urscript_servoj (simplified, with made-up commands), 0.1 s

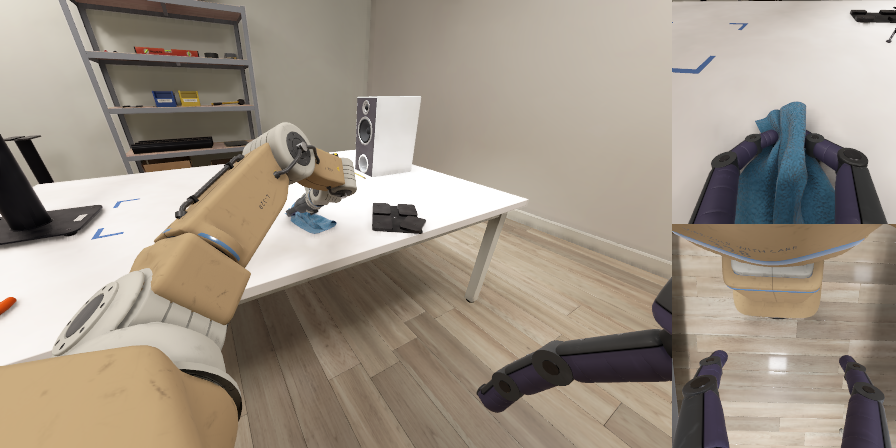R joints 158 -19 -115 56 84 114 -122, 316 43 187, -16 0 -99, 0 100 0, 126, tips 0 -74 146, 0 74 147. L joints -32 134 2 60 -61 -4 -73, 413 822 12, -11 81 -57, 99 15 1, 18, tips 0 20 145, 0 -14 145. Torso joints 36. Camera 178 83 362, 41 79 -46, 89 -46 0
right: servoj([2.7647, -0.3244, -2.0032, 0.9699, 1.4696, 1.9978, -2.1358])
right: rq_move(0)
right: set_thumb([0.000, -0.074, 0.146])
right: set_index([0.000, 0.074, 0.147])
left: servoj([-0.5672, 2.3331, 0.0350, 1.0457, -1.0716, -0.0700, -1.2662])
left: rq_move(219)
left: set_thumb([0.000, 0.020, 0.145])
left: set_index([0.000, -0.014, 0.145])
set_torso([0.036])

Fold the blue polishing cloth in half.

right: servoj([2.7645, -0.3253, -2.0022, 0.9681, 1.4660, 1.9987, -2.1385])
left: servoj([-0.5810, 2.3359, 0.0369, 1.0273, -1.0659, -0.0572, -1.2725])
left: rq_move(104)
left: set_thumb([0.000, 0.059, 0.150])
left: set_index([0.000, -0.055, 0.151])
